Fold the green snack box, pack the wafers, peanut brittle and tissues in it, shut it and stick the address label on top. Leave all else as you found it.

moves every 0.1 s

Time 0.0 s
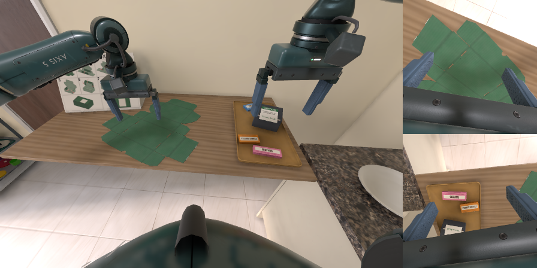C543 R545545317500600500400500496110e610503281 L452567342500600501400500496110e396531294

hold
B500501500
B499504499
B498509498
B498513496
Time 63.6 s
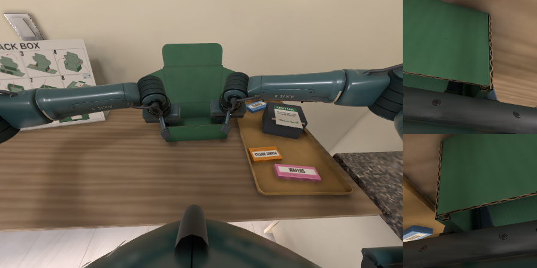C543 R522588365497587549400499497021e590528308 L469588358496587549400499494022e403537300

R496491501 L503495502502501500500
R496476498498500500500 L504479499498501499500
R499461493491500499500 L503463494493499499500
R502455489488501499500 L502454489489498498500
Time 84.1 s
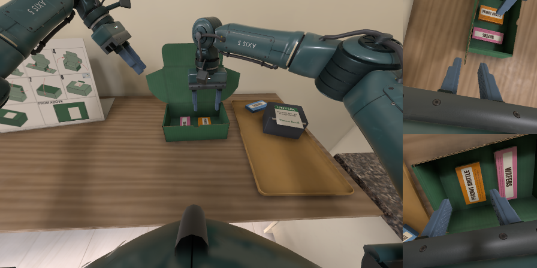C543 R506566357500600501400500495067e565521313 L454540370551586504505501400028e410522300

R529480491504511499500
R538490491505515499500
R541496494505517499500
R542499498506517499500
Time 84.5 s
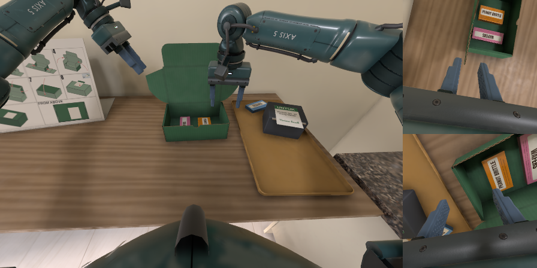C543 R523562354502600508402501518070e581517308 L454540370551586504505501400028e410522300

R542500501506517499500
R542500502505517500500
R541499504506517500500e529498484
R540500505506517499500e525499485
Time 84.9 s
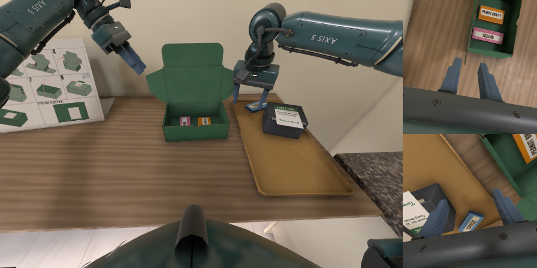C543 R542562355506598517410498543070e596517301 L454540370551586504505501400028e410522300

R539500507505517499500e521500486
R534500514506517499500
R526500522506517499500
R518500531506517499500
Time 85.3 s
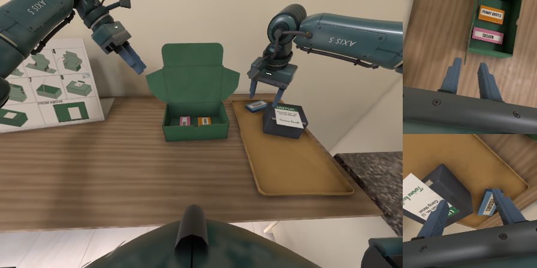C543 R556562362512597523425494565070e602517297 L454540370551586504505501400028e410522300

R513500538506517499500
R510500541506517499500
R508500543506517499500
R508501544506517499500
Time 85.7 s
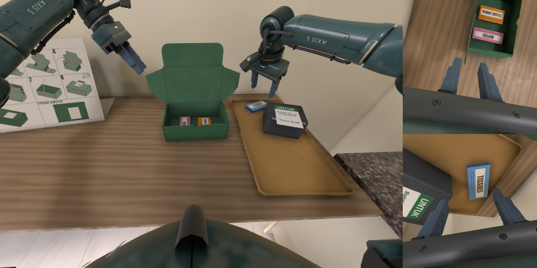C543 R560562381520594526444489582070e592518303 L454540370551586504505501400028e410522300

R507501541506516499500
R504500524504510499500
R501499508
R500499501
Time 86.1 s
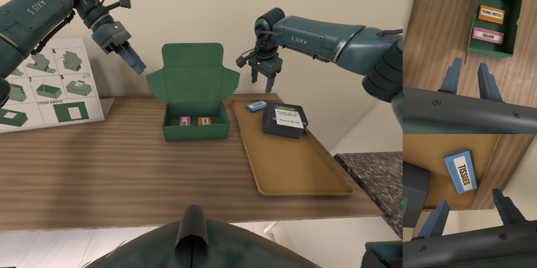C543 R562562389524593527455486588070e583519308 L454540370551586504505501400028e410522300

hold
hold
hold
R502522502493500501497
R504543503487500501500
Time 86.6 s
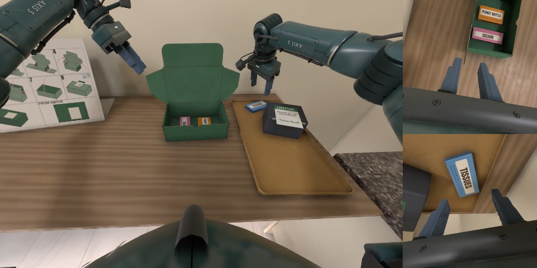C543 R563569390523595521455491589067e581521309 L454540370551586504505501400028e410522301

R504548503488500500497
R503547501492500499500
R501549501496499494497
R499543502
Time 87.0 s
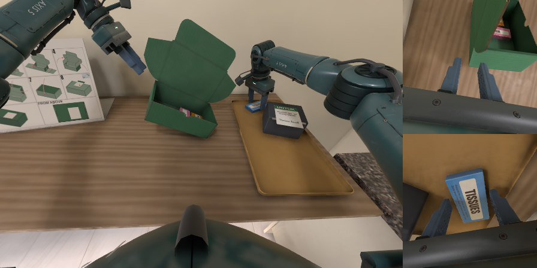C543 R563586390520598510454500589061e575531312 L453541370551586503505501400028e410522300

R501513501502500494497
R502500499
R501501501501500499497
hold
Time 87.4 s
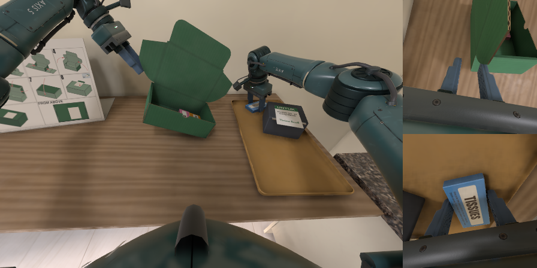C543 R564588390523597512454500589055e575533313 L454540370551586504505501400028e410522300

R501500500500500499497
R501500500
R500500500500500500497
hold
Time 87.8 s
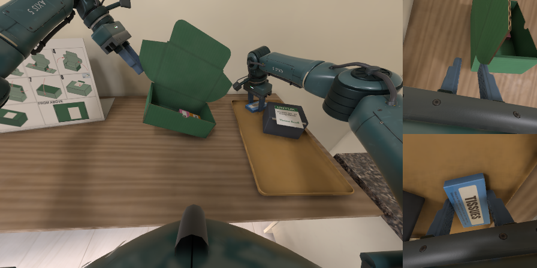C543 R564588390523597512454500589051e575533313 L454540370551586504505501400028e410522300

R500500500500500500497
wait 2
R500478500502500500500
R500457500504500500500
R500449499508500500500
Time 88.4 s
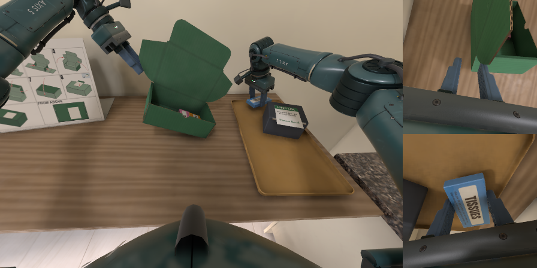C543 R564578390523596515454498589051e577528312 L454540370551586503505501400028e410522300

R500453497510499500500
R497465487508495499500
R493478474505490499500
R491490463502486499500e536488480
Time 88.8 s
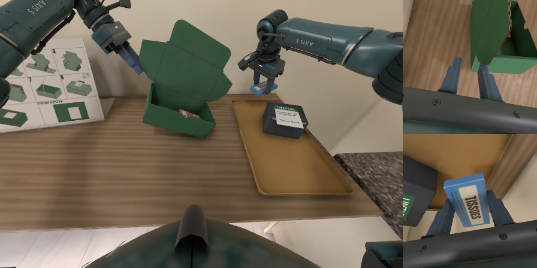C543 R562563384522593528447487584051e589519305 L454540370551586503505501400028e410522300

R490497457499484499500e533492480
R489501455497483499500e529497481
R488502456496482499500e524499483
R484502462496482499500
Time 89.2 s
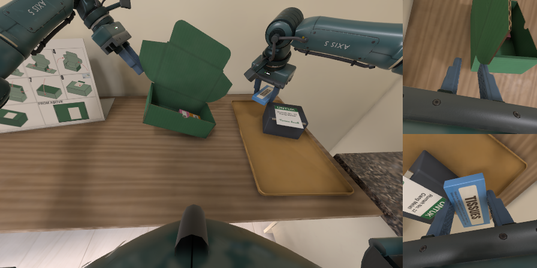C543 R557562365516593532427490568051e602517297 L454540370551586503505501400028e410522300

R478502469497483499500
R471501479497483498500
R465501487496483498500
R460501492496483499500
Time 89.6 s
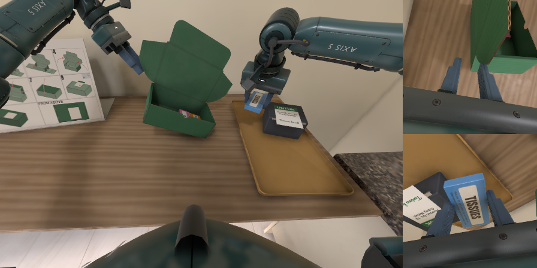C543 R545562355511594531412495547051e601516298 L454540370551586504505501400028e410522300

R459501495497483499500
R458500497498483499500
R458501498498483499500e473495513
R458501499497483499500
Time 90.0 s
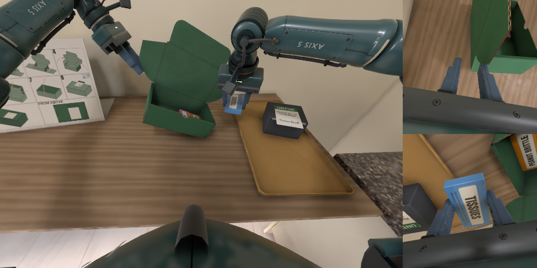C543 R526563354504595529402498522051e590515304 L454540370551586504505501400028e410522300

R458501501497483499500
R459503504498483499500
R464504506498485500500
R475508506499490500500
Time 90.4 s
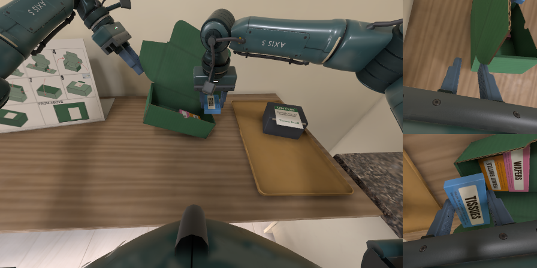C543 R508564355499597526400500497051e576516309 L454541370551586504505501400028e410522300

R487511505500495500500
R496508503
hold
hold
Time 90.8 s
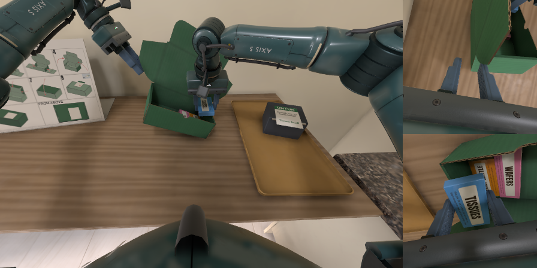C543 R505567357498597526400500493051e573518310 L454541370551586504505501400028e409522300

L499501501
L497502502500500499500
L496504502500500498500
L494505501501500498500
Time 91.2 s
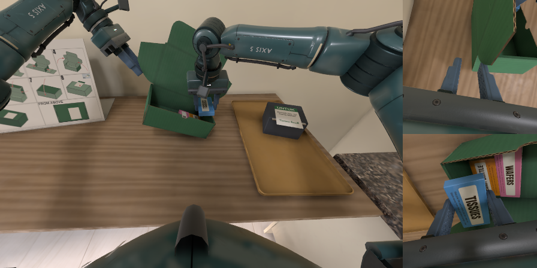C543 R505567357498597526400500493051e573518310 L452542371552585504505501400028e409523300

L492507499501500497500
L491509498501500497500
L490511498500500496500
L490511498500500496500
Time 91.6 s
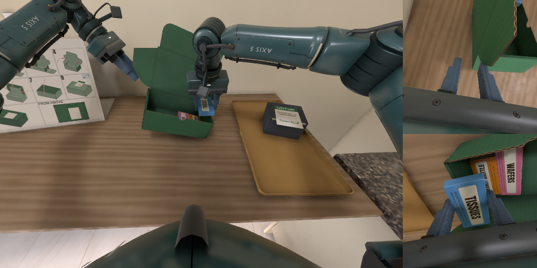C543 R505567357498597526400500493051e573517310 L448546370557582504505502400028e404527298

L490513498501500496500
L490513498501500496500
L490514498501500495500
L490514498501500495500
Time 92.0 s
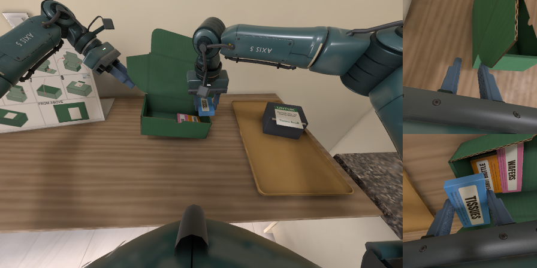C543 R505567357498597526400500493051e573517310 L443552369562578506505503400028e399532296

L490514498501499496500
L491513498501500496500e489507491
L492513498501500496500
L492514498500500496500
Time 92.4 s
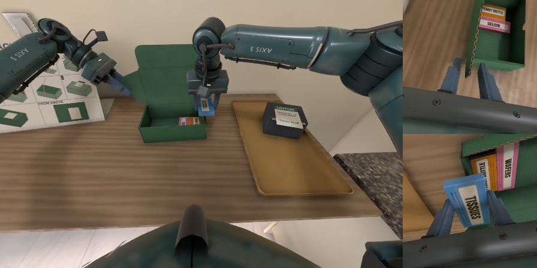C543 R505567357498597526400500493051e573518310 L440558368567574507506504400028e394536292

L493514498500500496500
L494513499501500496500
L495511499501500497500
L495510499500500498500
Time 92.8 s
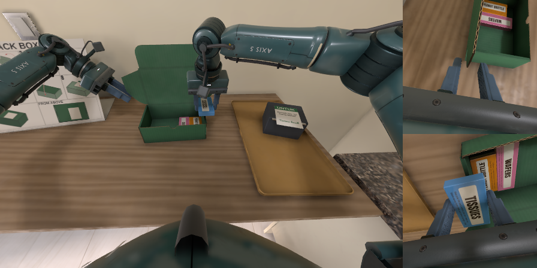C543 R505567357498597526400500493051e573517310 L437564368571570508506505400028e391540290

L496510499500500498500
L496510499501500497500
L496510499501500497500
L496510499500500497500
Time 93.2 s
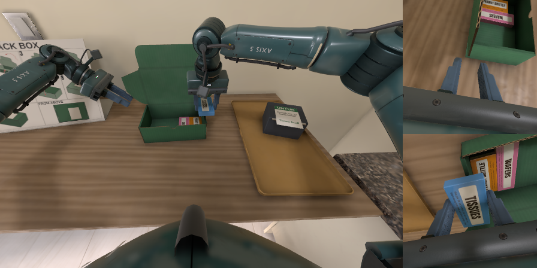C543 R505567357498597526400500493051e573518310 L435568367574567508506505400028e390544289

L495508499500500498500
L493503498
L487496495500500499500
L484492494
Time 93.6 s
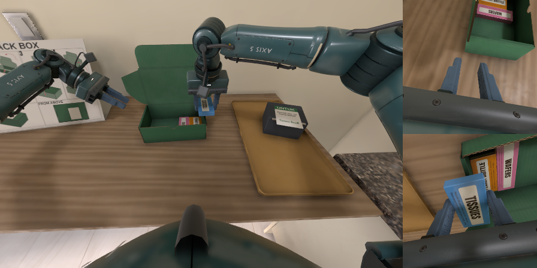C543 R505567357498597526400500493051e573517310 L431568366575566508506505400028e388545287

L488494496
hold
hold
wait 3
L500499499
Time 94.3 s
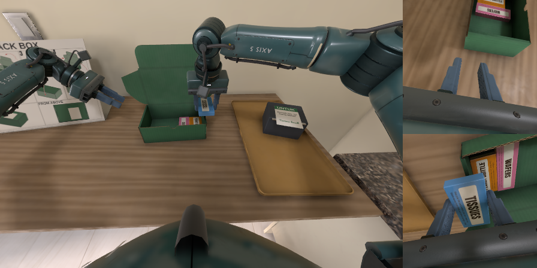C543 R505567357498597526400500493051e573517310 L429567365575566508506505400028e387544286

L500499498
L500500499
hold
hold
R482496496500499500500 L497479503499499506500
